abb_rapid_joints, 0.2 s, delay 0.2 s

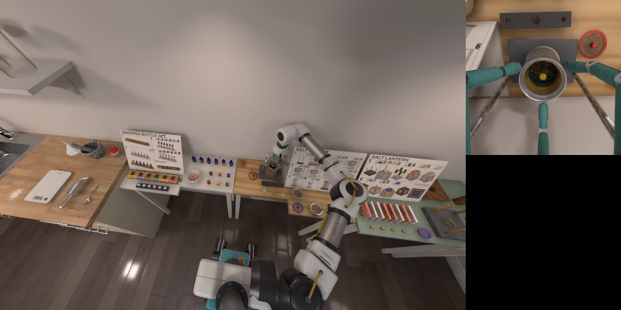R joints 100 35 -97 69 -83 89 153, 643 -174 1002, 1 0 -100, 49 87 1, 73, tips 0 -42 200, 38 22 200, -37 22 200. Torso joints 364. Base. Camera 77 5 1878, 56 9 -82, 16 -99 0
MoveAbsJ [99.7,35.2,-97.2,69.5,-83.4,89.2,153.4], vmax, fine, tool0;
g_MoveTo 73.4;
Set_thumb [0.0,-42.4,199.9];
Set_index [37.8,21.8,199.8];
Set_middle [-37.4,21.6,199.6];
Set_torso [363.8];
Set_base [0.0,0.0,0.0];

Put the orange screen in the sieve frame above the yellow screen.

MoveAbsJ [104.3,43.3,-98.7,92.3,-85.3,84.5,161.4], vmax, fine, tool0;
g_MoveTo 33.8;
Set_thumb [0.0,-21.7,199.7];
Set_index [19.0,10.5,199.9];
Set_middle [-19.5,11.4,199.7];
Set_torso [358.7];
Set_base [0.1,0.1,0.0];
